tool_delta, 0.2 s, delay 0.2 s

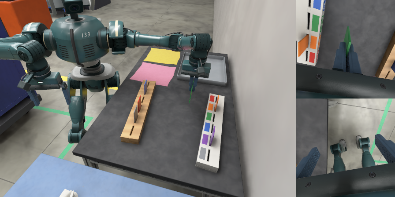R -377 452 555, 0 100 0, -100 0 -8, 110. L 194 464 662, -1 100 0, -95 -1 30, 3. Base. Camera 654, 0 62 78, 100 0 0

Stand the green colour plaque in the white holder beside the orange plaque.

R500500500 L493408501501500505497 B500500500
